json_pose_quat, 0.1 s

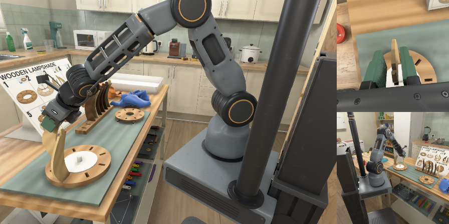R 495 359 165, 56 30 -77, 47 -88 0, 26. Base. Camera -100 600 466, 51 -76 -41, -81 -58 6
{"arm": {"position": [0.495, 0.359, 0.165], "rotation": [0.081, -0.913, -0.229, -0.329], "gripper": 0.026}, "base": [0.000, 0.000, 0.000]}

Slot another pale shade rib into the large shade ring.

{"arm": {"position": [0.495, 0.358, 0.180], "rotation": [0.079, -0.914, -0.225, -0.329]}}
